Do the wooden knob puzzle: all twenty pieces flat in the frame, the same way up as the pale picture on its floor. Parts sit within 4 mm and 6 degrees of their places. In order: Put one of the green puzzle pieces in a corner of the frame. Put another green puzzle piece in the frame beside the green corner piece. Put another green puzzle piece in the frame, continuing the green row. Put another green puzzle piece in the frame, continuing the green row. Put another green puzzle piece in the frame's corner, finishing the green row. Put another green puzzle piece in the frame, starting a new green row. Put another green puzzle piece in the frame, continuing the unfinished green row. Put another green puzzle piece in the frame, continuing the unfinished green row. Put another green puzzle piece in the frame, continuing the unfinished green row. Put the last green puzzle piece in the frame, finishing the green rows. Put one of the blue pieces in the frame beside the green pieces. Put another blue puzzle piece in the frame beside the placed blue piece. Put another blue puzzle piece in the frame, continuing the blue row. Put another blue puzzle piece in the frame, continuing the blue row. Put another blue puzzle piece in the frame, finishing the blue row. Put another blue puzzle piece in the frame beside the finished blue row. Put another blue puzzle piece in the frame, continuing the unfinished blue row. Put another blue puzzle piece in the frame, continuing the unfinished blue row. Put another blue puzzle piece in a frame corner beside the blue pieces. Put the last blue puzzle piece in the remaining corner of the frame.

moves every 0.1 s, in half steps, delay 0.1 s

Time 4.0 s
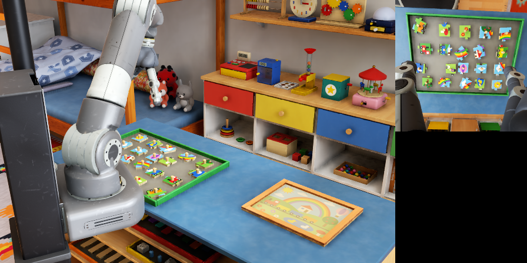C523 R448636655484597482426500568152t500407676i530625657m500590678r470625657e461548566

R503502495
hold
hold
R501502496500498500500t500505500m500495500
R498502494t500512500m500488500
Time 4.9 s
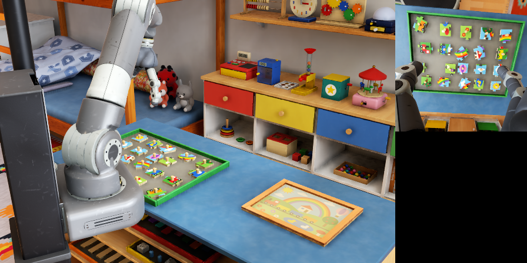C523 R447636653485597482424500565133t500420676i530625657m500577678r470625657e460547565

R488500487503486497500t500506500m500488500
R486500485503484497500t500507500m500488500
R485500483506482498500t500507500m500488500
R483500482506478498500t500508499m500488500
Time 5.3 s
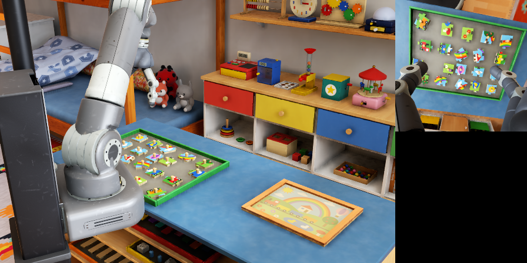C523 R445636652488598483418500558113t500427676i530625657m500564678r470625657e458545563

R480500480507476496500t500508499m500488500
R478502479507474496500t500509500m500488500
R477500477508472498500t500509500m500488500
R477504475508472498500t500510500m500488500
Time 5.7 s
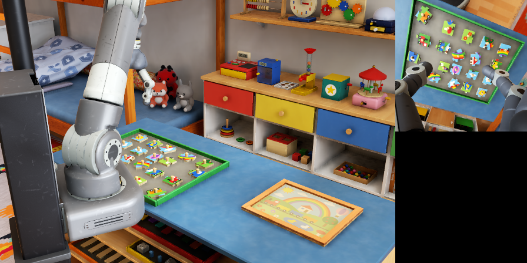C523 R441636648493599486410500543089t500436676i530625657m500549678r470625657e456542558

R475516476508470498500t500510500m500488500
R475530476508470498500t500510500m500488500
R480540480508476500500t500512500m500488500
R485546483506480500500t500512500m500495500
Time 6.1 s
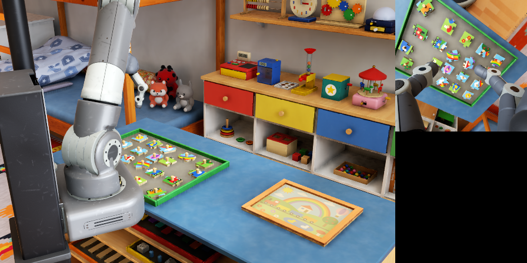C523 R434640643498600492402500519061t500448676i530625657m500533678r470625657e454538553

R488548485506484500500t500512500m500496500
R488552487506486500500t500512500m500498500
R493552487504488501500t500512500
R493550489504490501500t500505500
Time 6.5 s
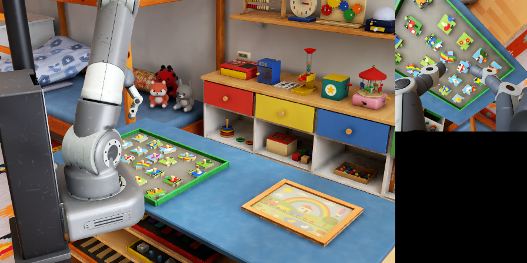C523 R431650641500600496400500505040t500462676i530625657m500526678r470625657e454538553

R494552491502492499500t500507498i500497502m500488496r500497502
R494552491502492499500t500504500i500499500m500499500r500499500
R496552493504494501500t500505500i500501499m500502501r500501499
R498552492502494501500t500501500m500501501
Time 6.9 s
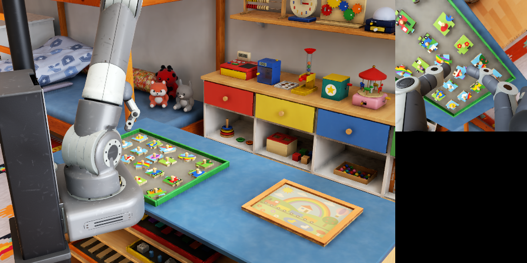C523 R429662640500600497400500499025t500470675i530622658m500519676r470622658e455541557

R498548492502494501500t500502500m500503500
R498548494m500502500
R499546496502496499500
R498542494502496499500
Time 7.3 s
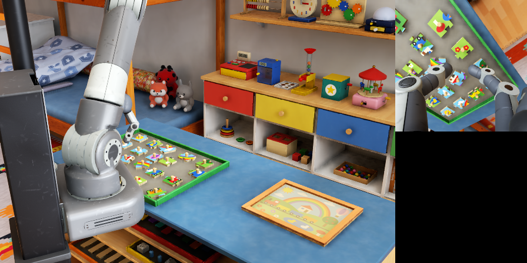C523 R429673639500600499400500495028t500472675i530625657m500524678r470625657e456544561

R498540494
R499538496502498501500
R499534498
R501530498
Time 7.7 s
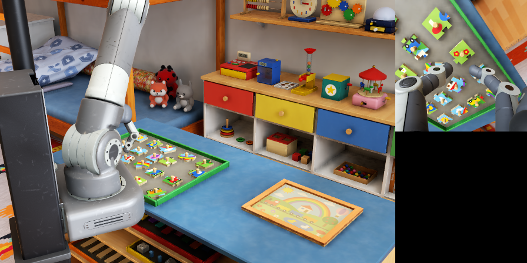C523 R428682638500600499400500493028t500473675i530625657m500524678r470625657e457547566

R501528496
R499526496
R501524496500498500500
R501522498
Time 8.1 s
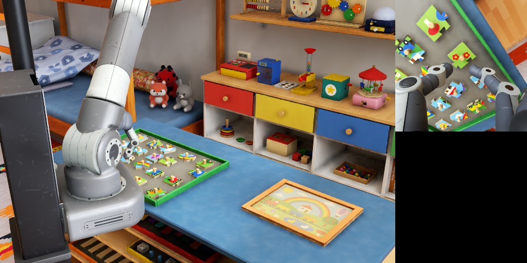C523 R428688638499600500400499492028t500473675i530625657m500524678r470625657e458550569

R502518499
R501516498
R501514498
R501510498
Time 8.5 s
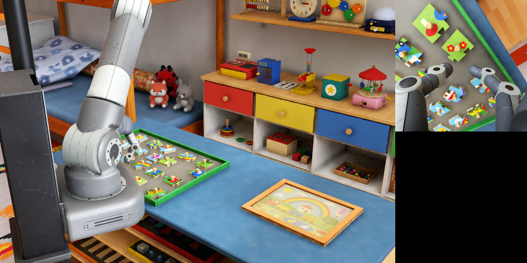C523 R428692638500600499400500492028t500473675i530625657m500524678r470625657e458552572

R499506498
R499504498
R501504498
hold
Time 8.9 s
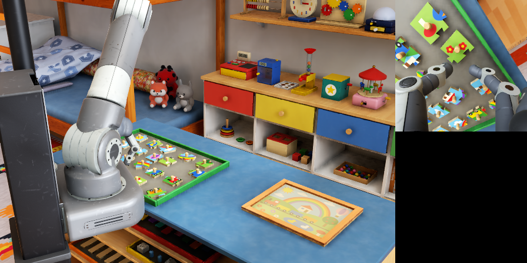C523 R428694638500600500400499491028t500473675i530625657m500524678r470625657e458553573

hold
hold
R504500491502498499500
R508498481502496499500
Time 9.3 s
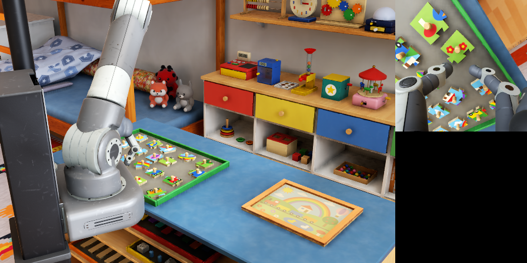C523 R428694638500600500400500491028t500473675i530625657m500524678r470625657e458553573

R512498474500494500500
R513500470500492500500
R510502475500492500500
R506500482
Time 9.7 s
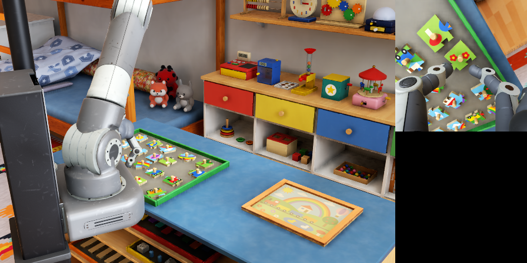C523 R430694632500600500401500486028t500473675i530625657m500524678r470625657e458550570

R504500491500498500500
hold
hold
hold
R502508499
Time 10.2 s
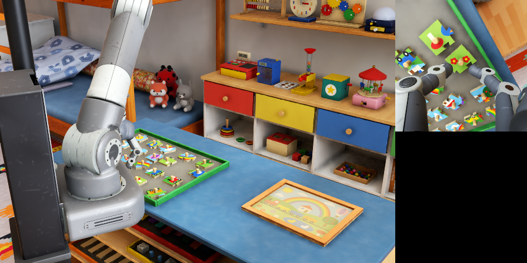C523 R430694631500600500401500485028t500473675i530625657m500524678r470625657e459549568

R502514499
R501518498
R501518498
R501518498
